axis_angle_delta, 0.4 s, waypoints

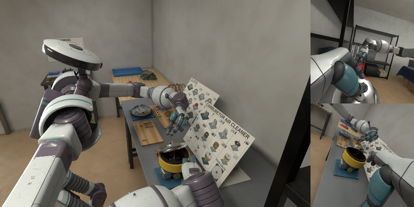R 448 -492 181, 11 23 -97, 45 86 25, 119, tips 21 -39 134, 30 155 135, 6 155 137. L 510 -202 235, -71 -41 -57, -18 89 -41, 5, tips 21 -40 153, 24 -76 155, 8 -55 93. Base. Camera 167 -925 774, 31 85 -43, 94 -34 -1

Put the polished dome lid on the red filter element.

right position: 0.0 0.0 0.0; rotation: -0.71 0.24 0.66 0.2; thumb: 0.0 0.0 0.0; index: 0.1 0.0 0.1; middle: 0.0 0.0 0.0
left position: 0.0 1.3 -1.9; rotation: -0.81 -0.18 -0.56 9.7; gripper: 2.7; thumb: 0.0 1.5 0.0; index: -0.2 -1.5 -0.1; middle: 0.0 0.0 0.0
base: 0.0 0.0 0.0
